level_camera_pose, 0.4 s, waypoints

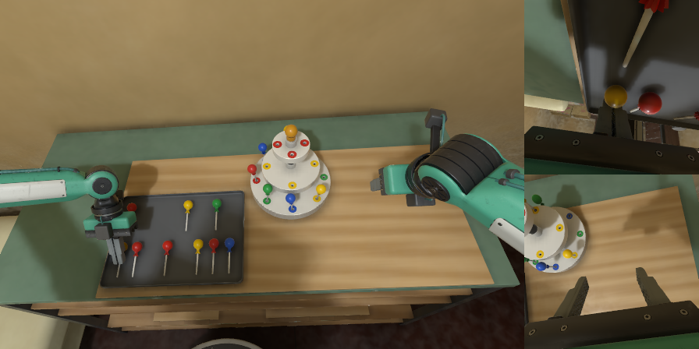R 231 520 308, -1 90 44, 100 0 2, 70. L -419 734 241, 1 76 -65, 100 0 2, 3. Base. Camera 763, -6 83 55, 100 7 0
R558630327499590544600500502070 L395684310501576435600500502003 B500500500

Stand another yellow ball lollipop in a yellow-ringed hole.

L401672314500583444600500500000
